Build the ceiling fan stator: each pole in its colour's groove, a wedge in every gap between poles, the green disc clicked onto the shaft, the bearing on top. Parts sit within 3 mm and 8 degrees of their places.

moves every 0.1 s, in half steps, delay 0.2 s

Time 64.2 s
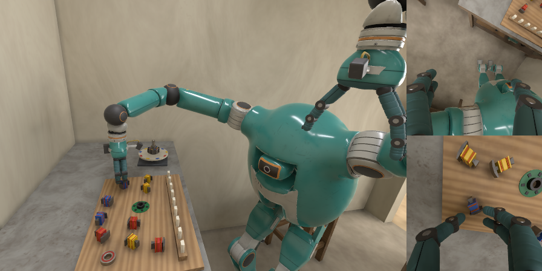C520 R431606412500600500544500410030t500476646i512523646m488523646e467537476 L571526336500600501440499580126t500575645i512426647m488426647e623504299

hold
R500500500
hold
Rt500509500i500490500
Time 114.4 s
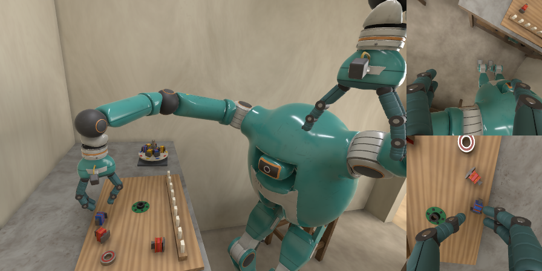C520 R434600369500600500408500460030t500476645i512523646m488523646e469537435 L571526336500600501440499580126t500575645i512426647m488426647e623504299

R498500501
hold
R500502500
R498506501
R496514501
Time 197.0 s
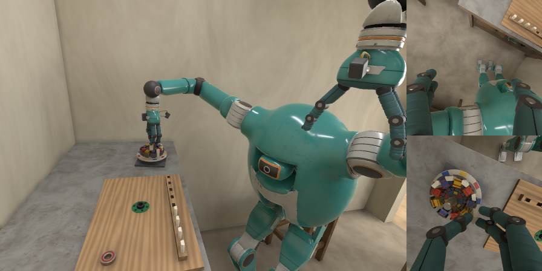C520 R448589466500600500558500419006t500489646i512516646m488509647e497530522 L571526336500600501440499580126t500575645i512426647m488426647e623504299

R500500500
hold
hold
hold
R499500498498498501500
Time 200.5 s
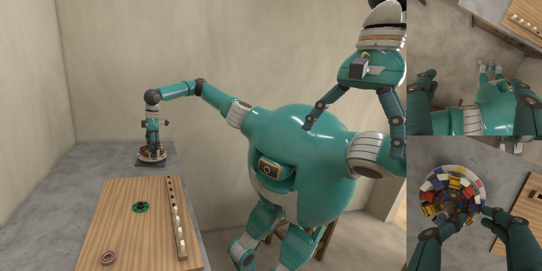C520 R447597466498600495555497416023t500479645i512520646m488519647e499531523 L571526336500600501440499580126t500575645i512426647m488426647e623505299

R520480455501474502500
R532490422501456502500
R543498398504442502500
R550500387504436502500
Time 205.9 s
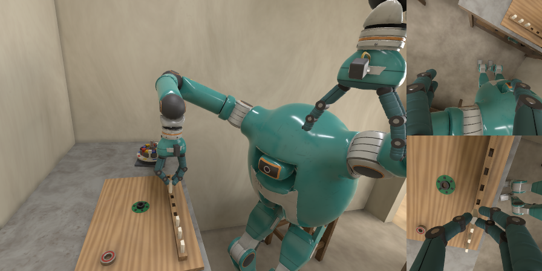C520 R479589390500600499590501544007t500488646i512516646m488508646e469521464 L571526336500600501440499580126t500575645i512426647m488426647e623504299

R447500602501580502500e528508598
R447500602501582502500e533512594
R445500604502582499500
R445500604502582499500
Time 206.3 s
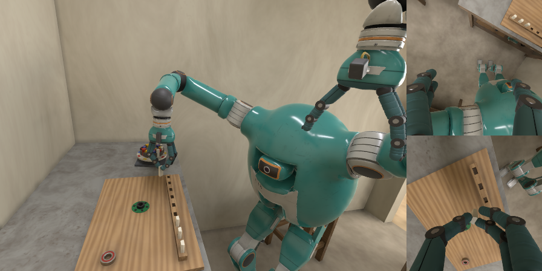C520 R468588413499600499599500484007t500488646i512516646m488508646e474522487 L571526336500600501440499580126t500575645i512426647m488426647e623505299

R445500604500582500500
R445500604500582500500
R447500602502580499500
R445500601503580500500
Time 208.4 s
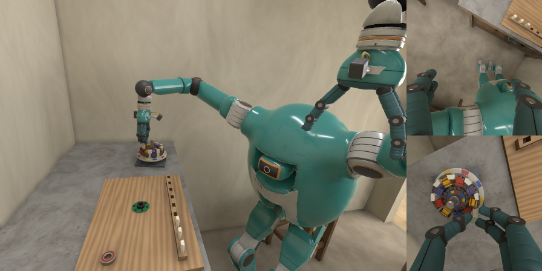C520 R439590467499600500492500400007t500488646i512516646m488508646e493530518 L571526336500600501440499580126t500575645i512426647m488426647e623504299

R500530500
R500528500500502500500
R500522500500506500500
R501516502500508500500
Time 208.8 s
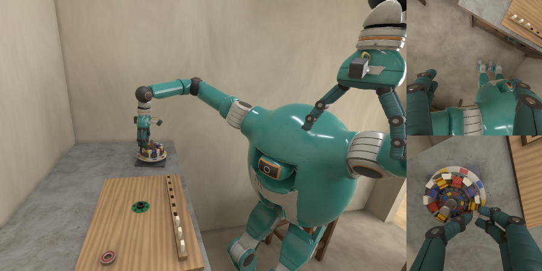C520 R439596467499600500492500400007t500488646i512516646m488508646e493530518 L571526336500600501440499580126t500575645i512426647m488426647e623504299

hold
R500504500500502500500
R500504500
Rt500501500m500499500
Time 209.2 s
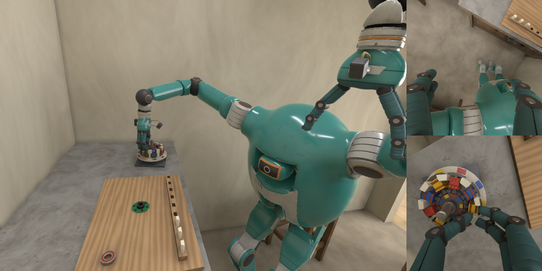C520 R439598467499600500488500401007t500488645i512516646m488508646e493530518 L571526336500600501440499580126t500575645i512426647m488426647e623504299

hold
hold
Rt500500501
Rt500499500
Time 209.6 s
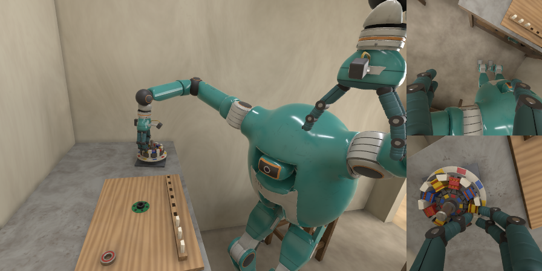C520 R439599467499600500487500401007t500488645i512516646m488509647e493530518 L571526336500600501440499580126t500575645i512426647m488426647e623504299

Rt500499500m500499500
R500502500m500501500
Rt500498500i500502500m500502500
Rt500497500i500504500m500504500
Rt500495500i500505500m500505500
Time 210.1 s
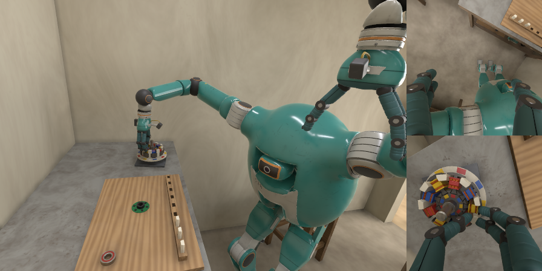C520 R439599467499600500487500401008t500488645i512516646m488509647e493530518 L571526336500600501440499580126t500575645i512426647m488426647e623504299

Rt500492501i500505500m500509500
Rt500491501i500502500
Rt500492501i500499500
Rt500493500
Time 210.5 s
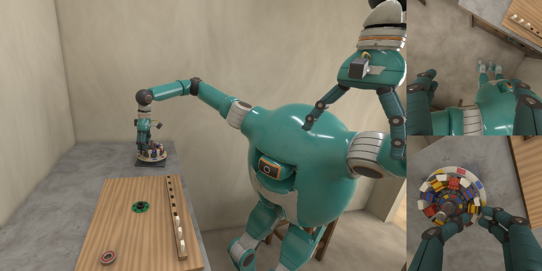C520 R439599467499600500488500401018t500483645i512521646m488516647e493530518 L571526336500600501440499580126t500575645i512426647m488426647e623504299

Rt500499500
R500490500t500502500
R500476500t500503500
R505470491500506500500
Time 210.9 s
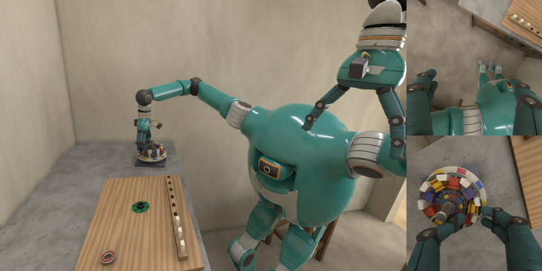C520 R439599467499600500487500401025t500477645i512519646m488519647e493530518 L571526336500600501440499580126t500575645i512426647m488426647e623504299

R512474477500512500500
R527482447500526500500
R541494418502540499500
R552500396500550500500
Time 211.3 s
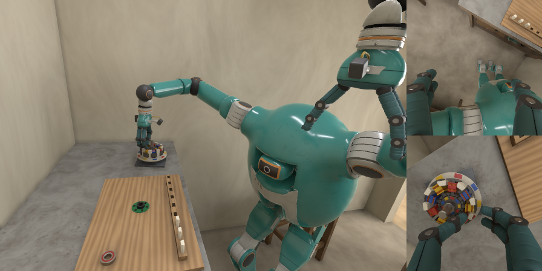C520 R441593464499600500481500402023t500479645i512519646m488519647e493530518 L571526336500600501440499580126t500575645i512426647m488426647e623504299

R556500388500556500500
R557500389499558498500e456482436
R557500387499558498500
R559498385500560500500
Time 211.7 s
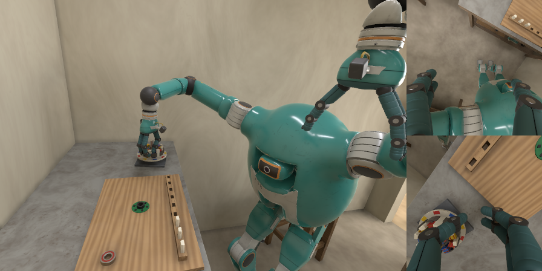C520 R452593441499600501446500416023t500479645i512519646m488520647e485528510 L571526336500600501440499580126t500575645i512426647m488426647e623504299

R560502387499560498500
R557500387499558498500
R557500387499558498500
R557500387500558500500e477480385
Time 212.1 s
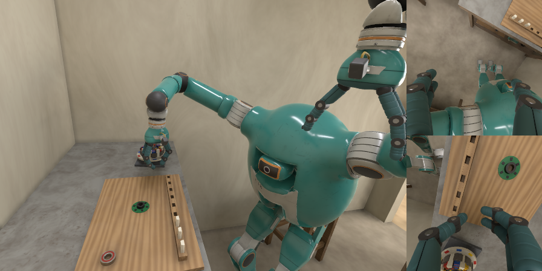C520 R465593416500600500416500446023t500479645i512519646m488520647e476524492 L571526336500600501440499580126t500575645i512426647m488426647e623504299

R557500387500558500500e488474381
R557500387498558501500
R557504387498560501500
R552518396499554498500
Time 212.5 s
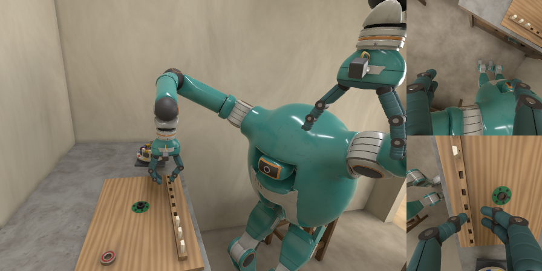C520 R477593391500600501401500486023t500479645i512519646m488520647e470519467 L571526336500600501440500580126t500575645i512426647m488426647e623504299

R548532407499548498500e514508399
R532534435500534500500e515506423
R516522466498518501500
R506510488
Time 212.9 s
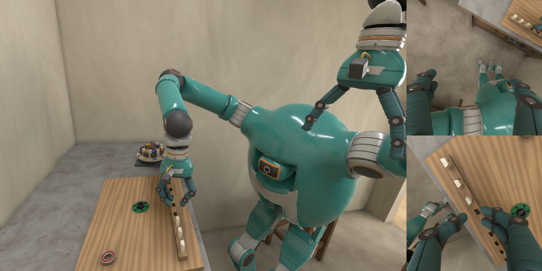C520 R488597370501600501403500524023t500479645i512519646m488520647e472519442 L571526336500600501440500580126t500575645i512426647m488426647e623504299

hold
hold
hold
R500506503500502500500m500498499
R499514506t500504499i500498500m500496499
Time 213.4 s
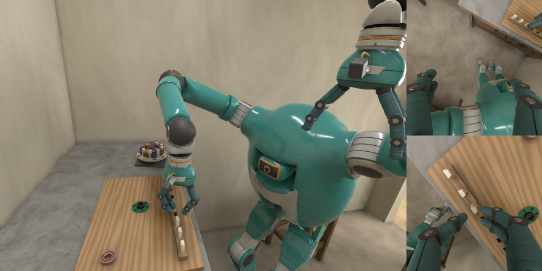C520 R490599367500600500404500528023t500479645i512519646m488520647e473520436 L571526336500600501440499580126t500575645i512426647m488426647e623504299

R501526507t500503500i500497500m500497500
R501534507500502500500t500503499i500498499m500498499
R501532504t500506498i500495499m500495499
R501520502t500501500i500499500m500499500
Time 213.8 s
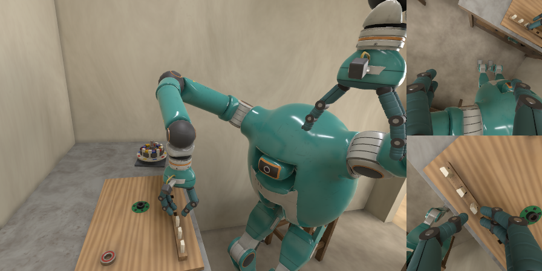C520 R490602368500600500404500529019t500482645i512518646m488517646e473521436 L571526336500600501440499580126t500575645i512426647m488426647e623504299

Rt500504499i500497499m500497499
Rt500497502i500502501m500502501
Rt500498501i500501501
hold
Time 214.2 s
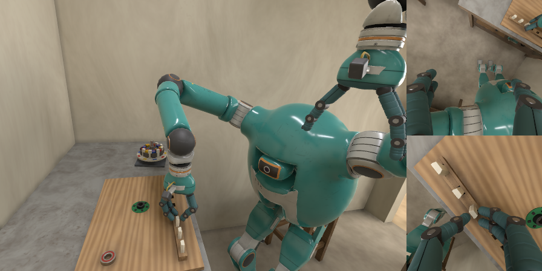C520 R490607368500600500405500530013t500485644i512515646m488514646e472523436 L571526336500600501440499580126t500575645i512426647m488426647e623504299

Rt500505501i500496501
Rt500505500
Rt500505500i500495500
Rt500503500i500494499
R500502500i500494498
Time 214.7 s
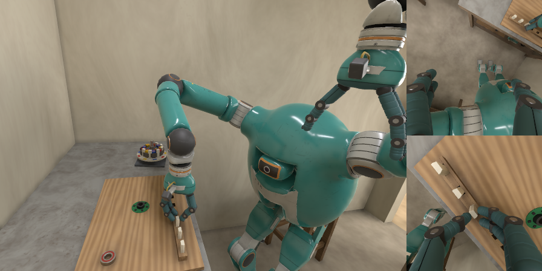C520 R490607368500600500405500530010t500487646i512513647m488516647e472523436 L571526336500600501440499580126t500575645i512426647m488426647e623504299

Rt500501500
Ri500494498
Rt500502499i500494498
Ri500494498
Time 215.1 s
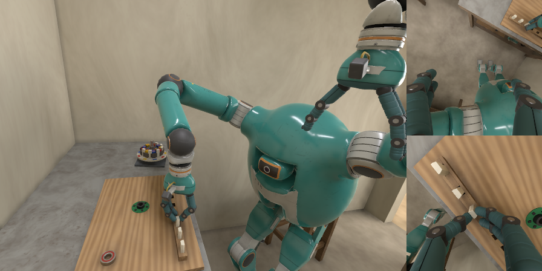C520 R490607368500600500405500530007t500488646i512509646m488516647e472523436 L571526336500600501440499580126t500575645i512426647m488426647e623504299

R500500500t500504498i500494498
Rt500505498i500494498
Rt500506497
hold
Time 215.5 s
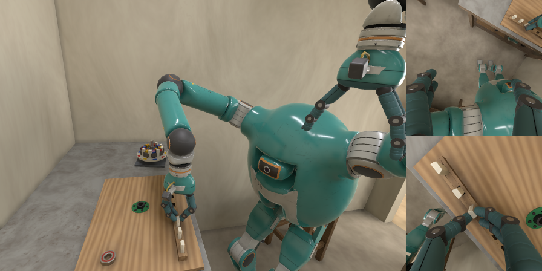C520 R490607368500600500405500530006t500488646i512508646m488516647e472523436 L571526336500600501440499580126t500575645i512426647m488426647e623504299

R500498500t500501500i500498499
R500492500
R500478500
R500450503500498500500t500501500
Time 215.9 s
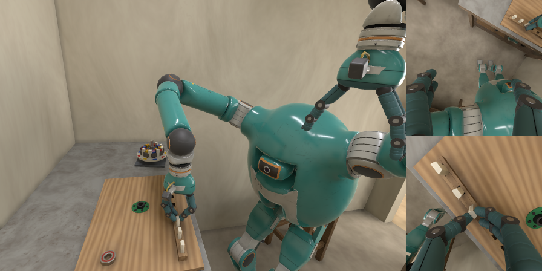C520 R490607368500600500405500530006t500489646i512508646m488516647e472523436 L571526336500600501440499580126t500575645i512426647m488426647e623504299

R496420511500496500500e507462528
R486402534499486498500e506454555
R473402563500474500500
R461422588500464500500
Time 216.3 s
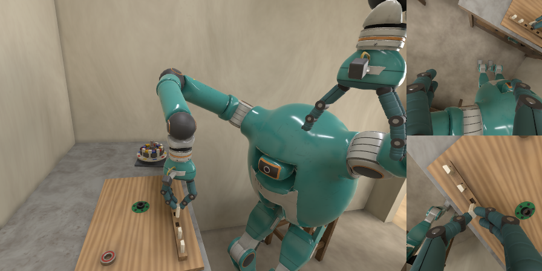C520 R489594370500600500404500527007t500488646i512508646m488516647e473518439 L571526336500600501440499580126t500575645i512426647m488426647e623504299

R453448607500456500500
R449474616500452500500e500510624
R449492616500452500500e509516619
R449500616500450500500
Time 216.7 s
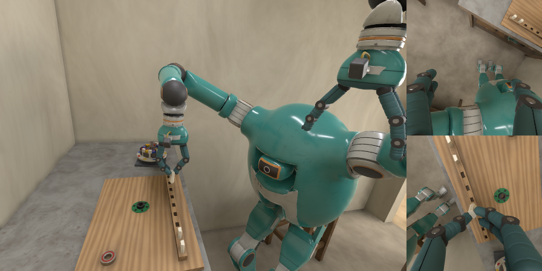C520 R480579391500600499400500499007t500488646i512508646m488516647e472514461 L571526336500600501440499580126t500575645i512426647m488426647e623504299

R451502614502450499500
R449502616503452500500
R449500616501452502500
R449500616500450500500
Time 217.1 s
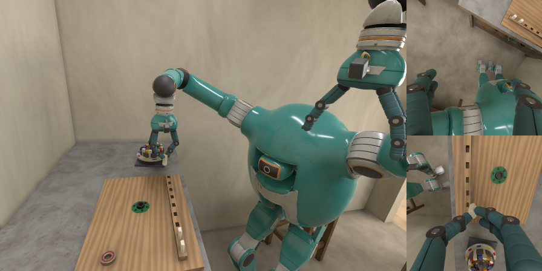C520 R470579416501600499407500463007t500488646i512508646m488516647e476519488 L571526336500600501440499580126t500575645i512426647m488426647e623504299

R449500616500450500500
R449502616501450502500
R451502614501450502500
R449500616501450502500
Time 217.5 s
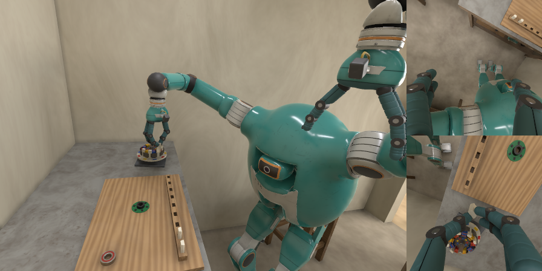C520 R459579442500600499426500433007t500488646i512508646m488516647e485526509 L571526336500600501440499580126t500575645i512426647m488426647e623504299

R448500614500450500500e542526546
R448500614500450500500e537524537
R450504613501452502500e534516529
R453518605501456502500e529510523
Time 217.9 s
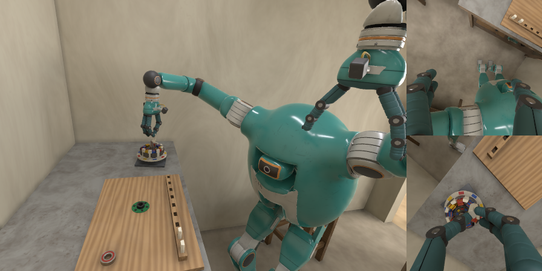C520 R448579467501600499455499411007t500488646i512508646m488516647e496531521 L571526336500600501440499580126t500575645i512426647m488426647e623504299

R461530585501462502500e517512515
R476542553501476502500e513506510
R489544524501488502500e507504505
R496530508
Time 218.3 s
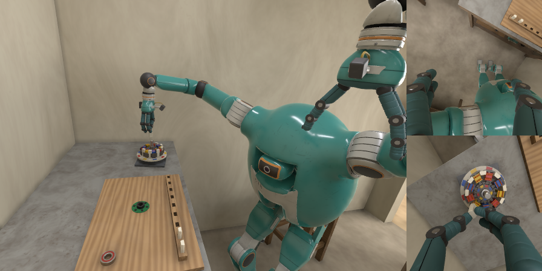C520 R439584488501600499483499401007t500488646i512508646m488516647e502534526 L571526336500600501440499580126t500575645i512426647m488426647e623504299

R500512500
hold
hold
R499500498
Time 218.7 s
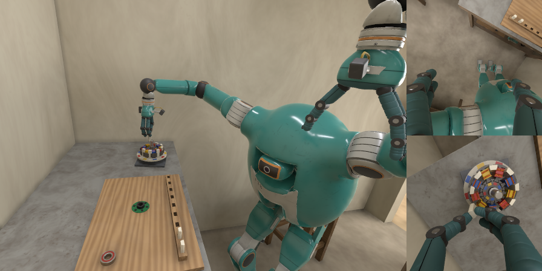C520 R438589490500600500487500401007t500488646i512508646m488516647e503535527 L571526336500600501440499580126t500575645i512426647m488426647e623504299

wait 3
R500500497503500500500
R503500495505502503500
R502500493508502504500
R502504496508502504500
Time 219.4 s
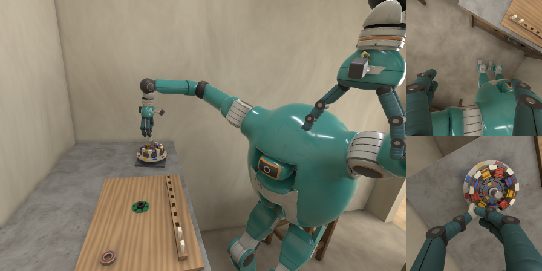C520 R438589489500600500486500401007t500488646i512508646m488516647e502534526 L571526336500600501440499580126t500575645i512426647m488426647e623504299

R502512496
R502518499
R500526500
R500530500
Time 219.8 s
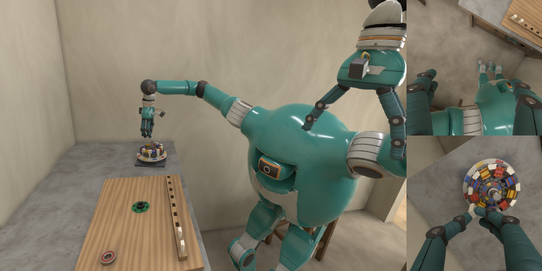C520 R439590488497600505485505401007t500488646i512508646m488516647e502534526 L571526336500600501440499580126t500575645i512426647m488426647e623504299

R500528500500498500500
R500526500501496502500
R502518499500494500500
R502510499500494500500
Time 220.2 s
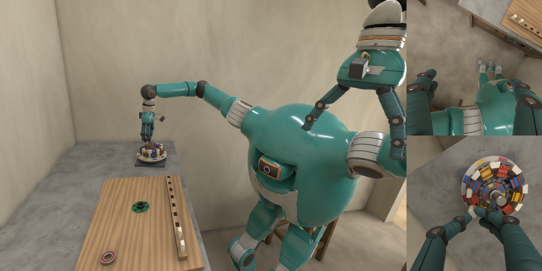C520 R439596488498600505486505401007t500488646i512508646m488516647e502534526 L571526336500600501440499580126t500575645i512426647m488426647e623504299

R499504498500496500500
R500502500i500499500
Rt500501500
hold
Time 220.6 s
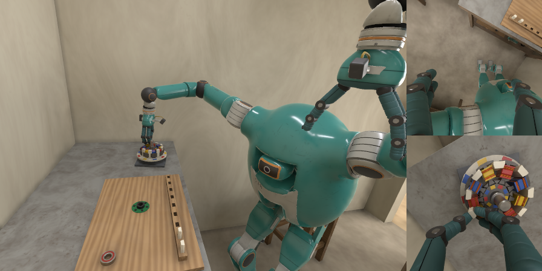C520 R439599488497600506489505401007t500488646i512508646m488515646e502534526 L571526336500600501440499580126t500575645i512426647m488426647e623504299

hold
Rt500501500
R500498500t500499500i500501500m500501500
R500482500t500498500i500503500m500502500
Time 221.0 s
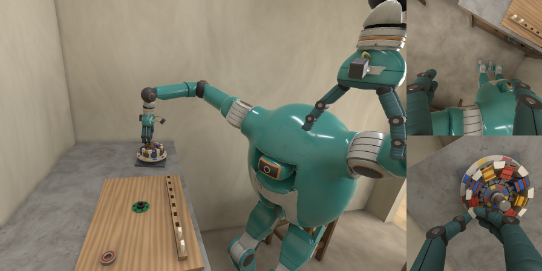C520 R439599488497600506489505401007t500487647i512508646m488515646e502534526 L571526336500600501440499580126t500575645i512426647m488426647e623504299

R502464496t500496500i500504500m500504500
R509448482500506500500t500495500i500505500m500505500
R515444462500514500500t500493499i500508500m500505500
R529458431498526501500t500495499i500507500m500502500
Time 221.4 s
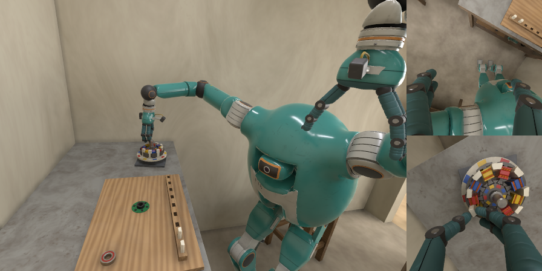C520 R439595488497600505489505401011t500486647i512510646m488517646e502534526 L571526336500600501440499580126t500575645i512426647m488426647e623504299

R540476403498538501500m500499500
R547490390497544500500t500500499
R551498384497546500500
R549500383497546500500
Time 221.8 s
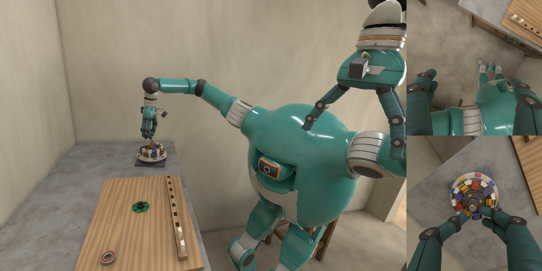C520 R445586474497600505471504404023t500479646i512518646m488521646e499532523 L571526336500600501440499580126t500575645i512426647m488426647e623504299

R549500383497546500500
R549500383497546500500
R549500383497546500500e449474428
R549500383497548500500e452468415
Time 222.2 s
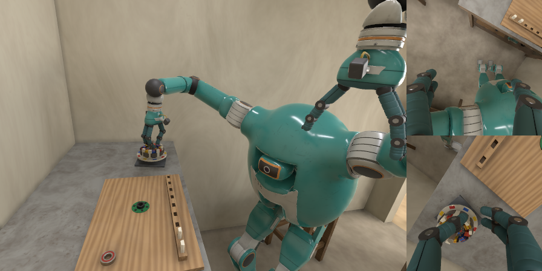C520 R455585448498600504441502419022t500480645i512519646m488519646e488528513 L571526336500600501440499580126t500575645i512426647m488426647e623504299

R548498384497548503500e456470407
R548502384498546501500e459472399
R549500386497546500500e468472394
R549500386497546500500e476476391
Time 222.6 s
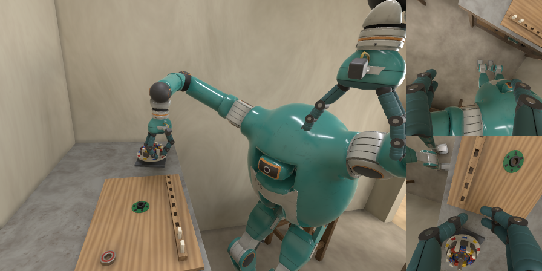C520 R466585423498600503417500444022t500480645i512519646m488519646e477522494 L571526336500600501440500580126t500575645i512426647m488426647e623504299

R549500383497546500500e484480385
R549500383497546500500e494480381
R549504383497546500500
R549518383496546501500
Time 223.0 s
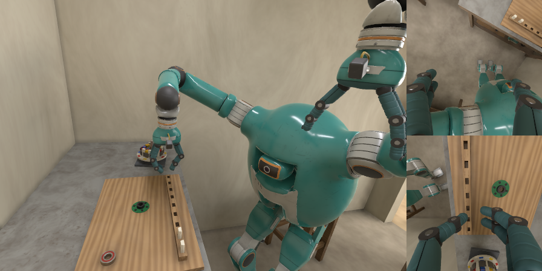C520 R476585397499600503403500475022t500480645i512519646m488519646e472516469 L571526336500600501440500580126t500575645i512426647m488426647e623504299

R547536387497546500500
R544552395497542500500e521516386
R540560406497536500500e523520401
R527546437497524500500
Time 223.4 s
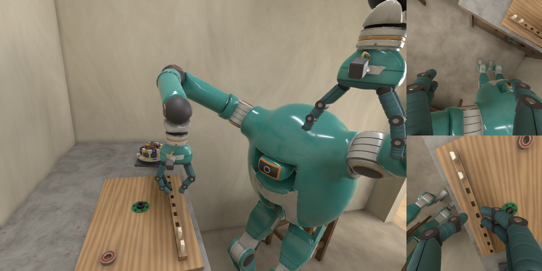C520 R487589372500600501400500509022t500480645i512519646m488519646e473516443 L571526336500600501440500580126t500575645i512426647m488426647e623504299

R513526469498514501500
R504512489
hold
hold
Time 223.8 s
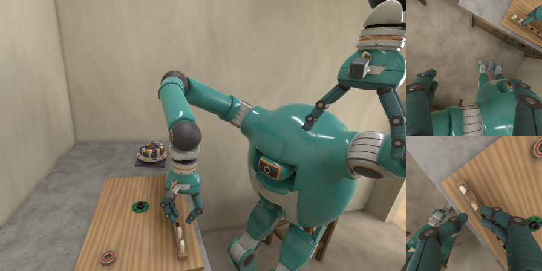C520 R493599357500600501404500528022t500480645i512519646m488519646e477520427 L571526336500600501440499580126t500575645i512426647m488426647e623504299

hold
R498504501
R497512503499500498500t500504499i500497499m500497499
R497528505t500501500i500500501m500499500
R497536505t500504499i500497499m500497499
